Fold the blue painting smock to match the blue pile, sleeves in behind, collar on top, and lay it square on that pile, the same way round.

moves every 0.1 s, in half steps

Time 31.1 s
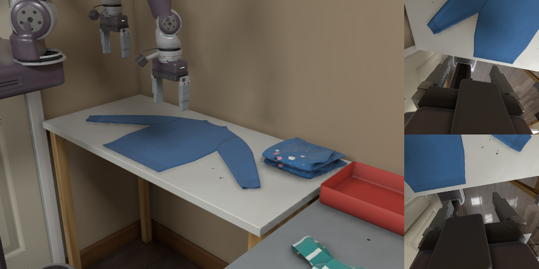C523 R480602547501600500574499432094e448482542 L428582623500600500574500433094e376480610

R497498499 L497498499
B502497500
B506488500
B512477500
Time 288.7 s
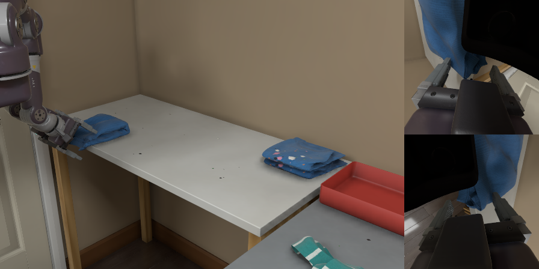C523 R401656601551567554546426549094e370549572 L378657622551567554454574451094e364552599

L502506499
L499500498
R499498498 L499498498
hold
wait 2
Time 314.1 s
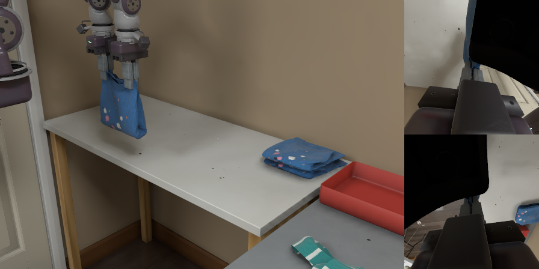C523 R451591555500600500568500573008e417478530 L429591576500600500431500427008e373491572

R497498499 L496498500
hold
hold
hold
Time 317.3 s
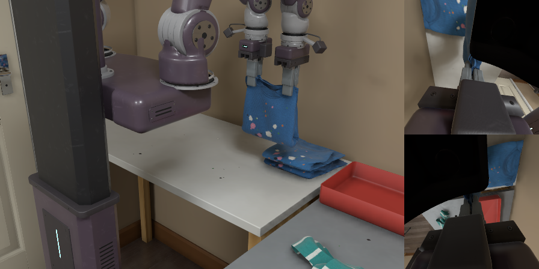C523 R564591538500600500568500573008e526478513 L541591559500600500431500427008e483491556

R493496499500500500500 B523467500
B518473500
B514480500
B510486501
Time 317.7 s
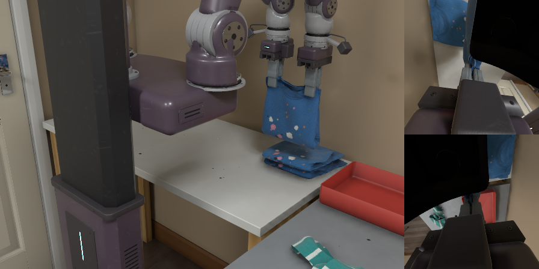C523 R576591536500600500568500573008e541478510 L554591557500600500431500427008e497491553

B505493500
hold
hold
hold
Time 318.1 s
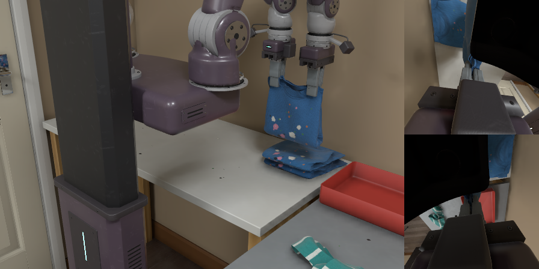C523 R577590536500600500568500573008e543478510 L555590557500600500431500427008e499491553

hold
hold
hold
hold
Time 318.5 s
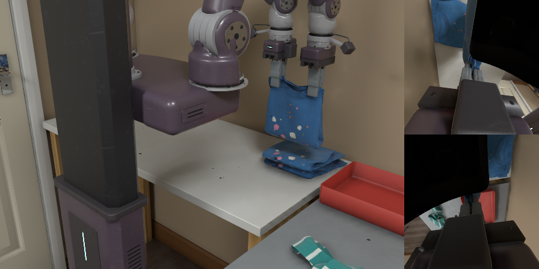C523 R578591536500600500568500573008e543478510 L555591556500600500431500427008e500491553

hold
hold
hold
hold
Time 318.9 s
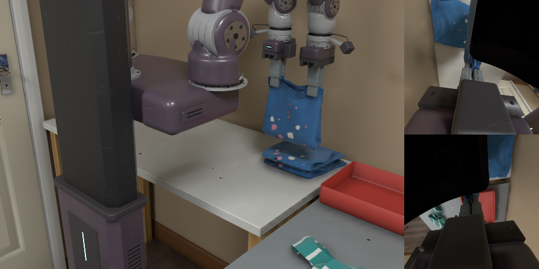C523 R577590536500600500568500573008e543478510 L555591556500600500431500427008e499491553

hold
hold
hold
hold
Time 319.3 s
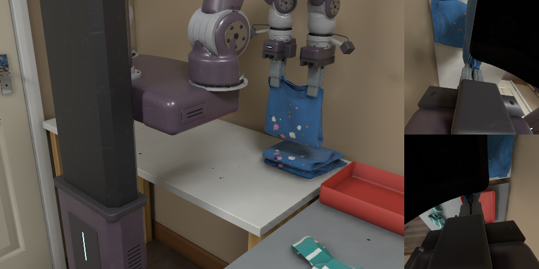C523 R577590536500600500568500573008e543478510 L555591556500600500431500427008e500491553

hold
hold
hold
hold
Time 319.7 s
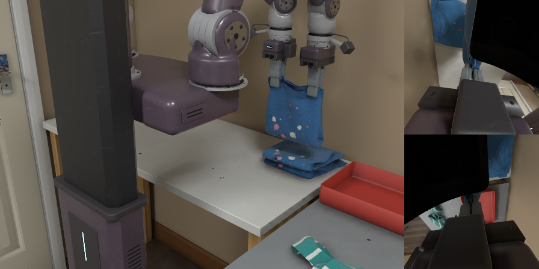C523 R577590536500600500568500573008e543478510 L555591556500600500431500427008e500491553

hold
hold
hold
hold
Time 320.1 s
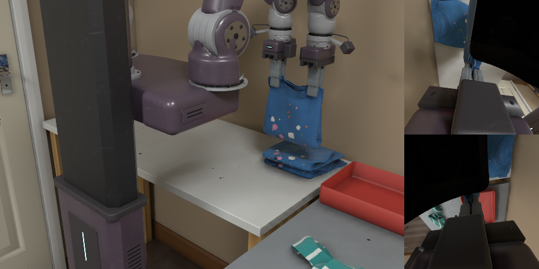C523 R577590536500600500568500573008e543478510 L555591556500600500431500427008e500491553

R493502499 L493502499
R489508497 L490508499
R485512497 L487512498
R483514498 L485514497
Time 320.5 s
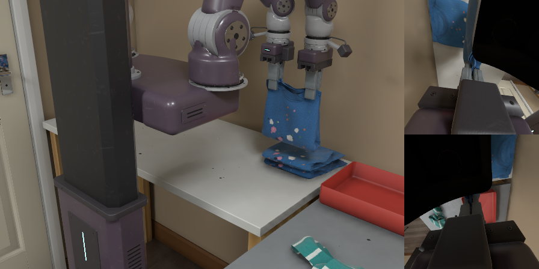C523 R575593535500600500568500573008e543478511 L553593556500600500431500427008e499492553

R482518496 L482518496
R484520495 L484520495
R487522498 L487522498
R487522498500502500500 L490524499
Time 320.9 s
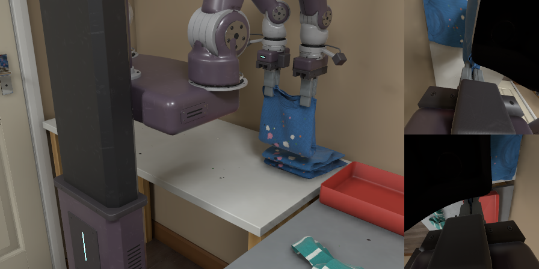C523 R573597535500600500568500573008e544481512 L551597556500600500431500427008e500493553

R492522498 L492524498500502500500
R495524498 L495522498
R495522498 L495522498
R497518499 L496520500
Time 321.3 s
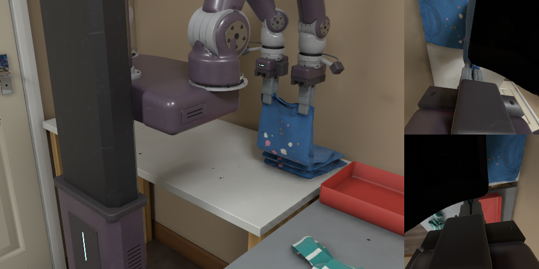C523 R572603535500600500569500572008e547484514 L550604555500600500431500428008e502496553

R497516499 L497516499
R498512501 L498512501
R504508507 L504508507
R510504513 L511504515
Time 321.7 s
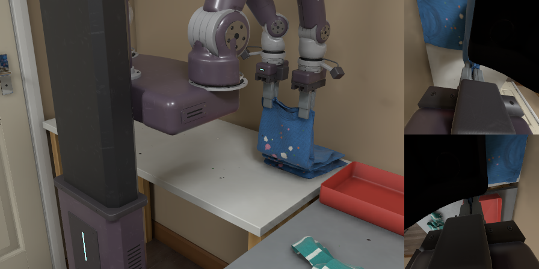C523 R573606536500600500569500572008e548486516 L551606556500600500431500428008e503498553

R516502521 L516502521
R520502523 L520502523
R522504527 L522504527
R524504530 L523504528
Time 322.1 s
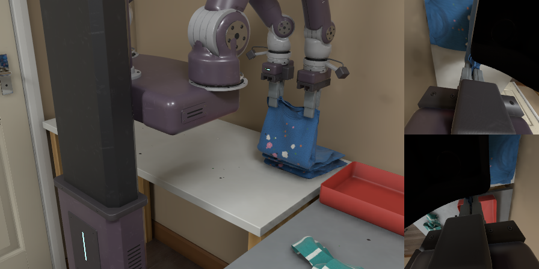C523 R578607541500600500569500572008e551489519 L556607562499600500431500428008e506501556

R527504531 L526504529
R527506531 L527506531
R526510529 L526510529
R525510527 L525510527
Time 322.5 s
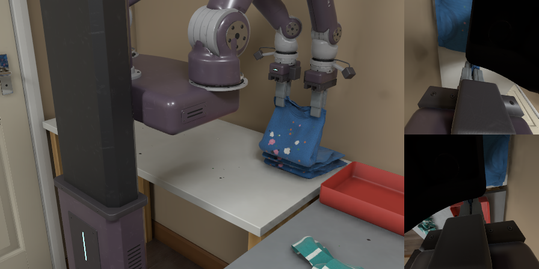C523 R584609547500600500569501572008e554494522 L562609568499600500431499428008e509507560

R521512525 L522512527
R517512522 L520512523
R515512519 L515512519
R511510515501500497500 L511510515
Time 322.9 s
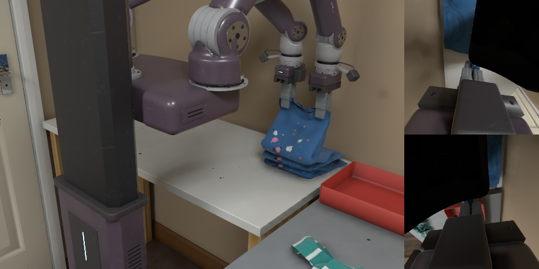C523 R589613552500600500569500572008e557499525 L567613573500600500431500428008e512513563

R505504509 L504506507
hold
hold
hold
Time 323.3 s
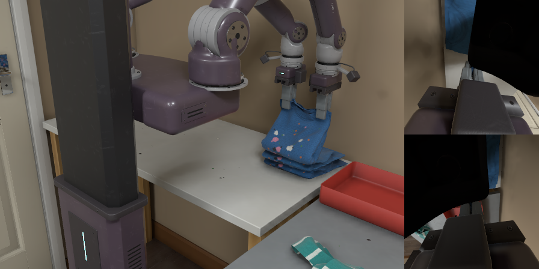C523 R590613553500600500569500572008e557500526 L568613574500600500431500428008e512515563

R497498499
L498498501
hold
hold
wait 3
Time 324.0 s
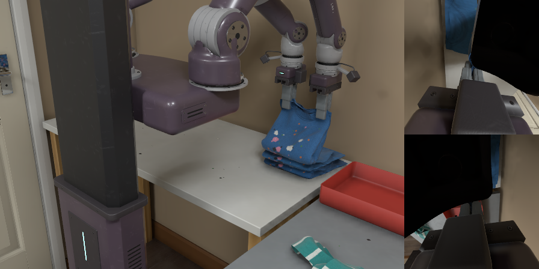C523 R590613553501600500569500572008e558500526 L568613574500600500431500428008e512515563

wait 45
R500502504 L500502504
R505506509 L505506509
R509510511 L509510511
R510512513 L510512513
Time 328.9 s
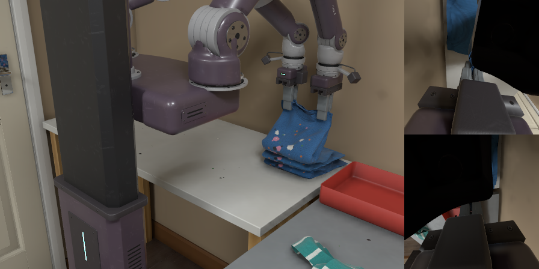C523 R591614554500600500569500572008e559502527 L569614575500600500431500428008e513518564

R510512513 L508514514
R510516513 L511516515
R511518515 L511518515
R513520515 L511520515501500497500
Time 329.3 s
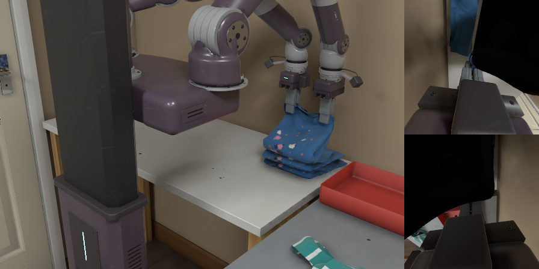C523 R594619558500600500569500572008e561507529 L572619578499600500431500428008e515524566

R512522514502500499500 L511522515
R510522513503500498500 L511522515503500496500
R510524513503500496500 L510524513
R510524513503500496500 L509526511503500496500
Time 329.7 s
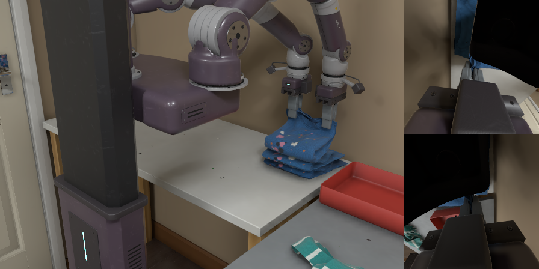C523 R597624561501600501569498572008e563513531 L575624582501600501431502428008e516530567

R507526512 L509528511
R506528510503500498500 L508526509503500498500
R508528509 L505526509
R506526506503500496500 L504526507501500497500
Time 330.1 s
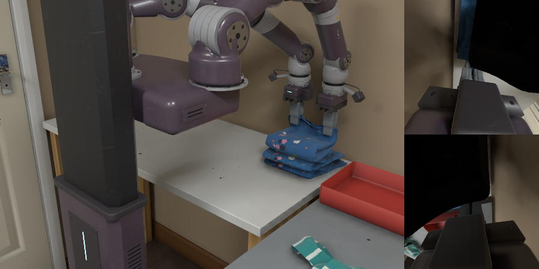C523 R599631563502600503569496572008e565519533 L578631584503600503431504428008e517538568

R502524503 L501526506501500497500
R499522503 L500522504503500496500
R499520503503500498500 L499520503
R498518501 L498518501
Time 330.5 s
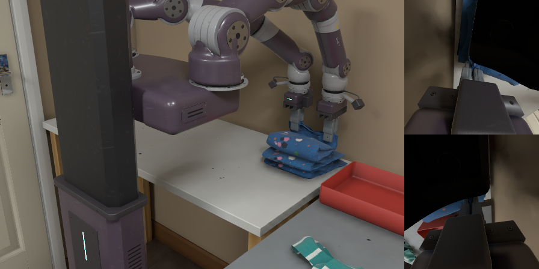C523 R600636564504600504569494572008e565524533 L578636585504600504431506428008e517544568

R498514501501500497500 L498516501502500499500
R498512501 L497514499
R497508499
L495504498500500500500
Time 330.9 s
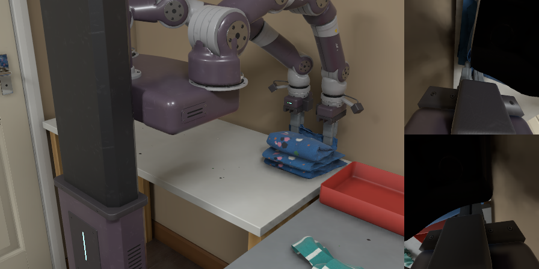C523 R600639565505600505569493572008e566526534 L579639585505600505431507428008e517547568

hold
R496502497500500500500
hold
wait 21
R499500498502500499522 L496500500502500499522
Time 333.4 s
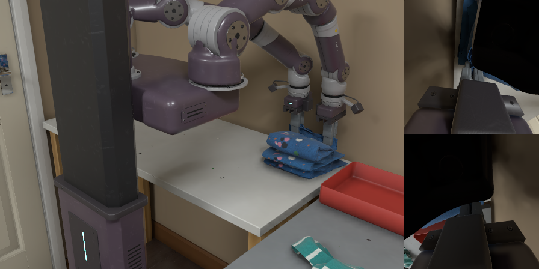C523 R600639565505600505569493572008e566526534 L579639585505600505431508428008e517547568

R501498502503500496500 L497498504503500498500
R503494505504500495500 L500496504504500495500
R504490507506500494500 L503490505506500494500
R505488509507500492500 L504486507508500493500
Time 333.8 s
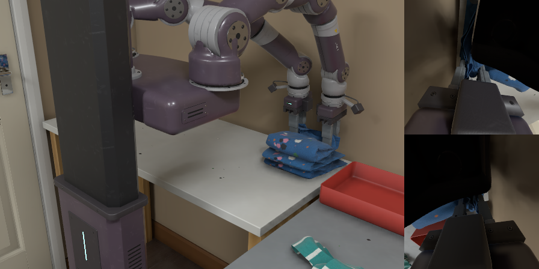C523 R601639565507599508569489572030e565525533 L580639586508599508431511428030e517545567

R505486509509500491500 L504488507509500491500
R504488507509500492500 L504488507509500491500
R503490505508500493500 L503488505508500493500
R504488507507500492500 L504488507508500493500
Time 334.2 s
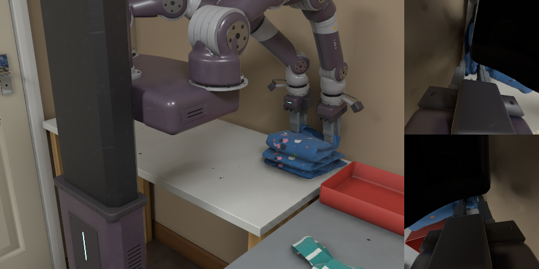C523 R603636567514598515567480571030e565522533 L581636588514598515433520429030e517540567

R504486507509500491500 L504486507509500492500
R505482509511500491500 L504484507510500490500
R504478507511500491500 L504478507510500490500
R500470500 L499470503
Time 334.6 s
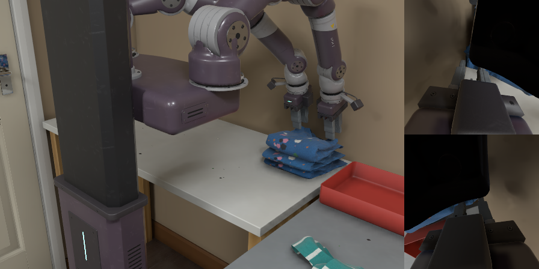C523 R605633569520595522566470569030e563519531 L583633589521595522434530431030e516536565

R495464496503500496500 L494462497
R492460493499500498500 L490458494
R489458492498500501500 L489458492
R488462491497500504500 L487462489497500502500
